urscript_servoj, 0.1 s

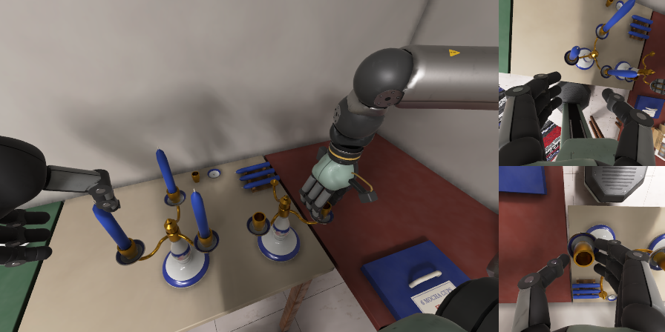R joints 145 63 -130 134 -81 25 59, 383 -309 212, 0 3 -100, -10 100 3, 38, tips 0 -29 145, 23 27 146, 0 27 147, -23 26 146. L joints 156 43 -95 136 -73 43 -70, 351 120 402, 32 -13 -94, 9 -98 17, 64, tips 0 42 145, 23 -40 147, 0 -40 147, -23 -40 147. Torso joints 686. Base. Camera 133 -29 621, 71 -25 -66, -34 -94 0
servoj([2.5376, 1.0930, -2.2697, 2.3338, -1.4112, 0.4280, 1.0338]) # right
rq_move(178) # right
set_thumb([0.000, -0.029, 0.145]) # right
set_index([0.023, 0.027, 0.146]) # right
set_middle([0.000, 0.027, 0.147]) # right
set_ring([-0.023, 0.026, 0.146]) # right
servoj([2.7269, 0.7510, -1.6573, 2.3820, -1.2758, 0.7444, -1.2265]) # left
rq_move(125) # left
set_thumb([0.000, 0.042, 0.145]) # left
set_index([0.023, -0.040, 0.147]) # left
set_middle([0.000, -0.040, 0.147]) # left
set_ring([-0.023, -0.040, 0.147]) # left
set_torso([0.686])
set_base([0.000, 0.000, 0.0000])

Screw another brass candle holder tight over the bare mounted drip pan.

servoj([2.5498, 1.0659, -2.2825, 2.3373, -1.3979, 0.4387, 0.5730]) # right
set_index([0.023, 0.028, 0.146]) # right
set_ring([-0.023, 0.027, 0.146]) # right
servoj([2.7292, 0.7510, -1.6568, 2.3789, -1.2779, 0.7479, -1.2295]) # left
set_middle([0.000, -0.041, 0.147]) # left
set_ring([-0.023, -0.039, 0.147]) # left
set_torso([0.684])
set_base([0.000, 0.000, 0.0003])
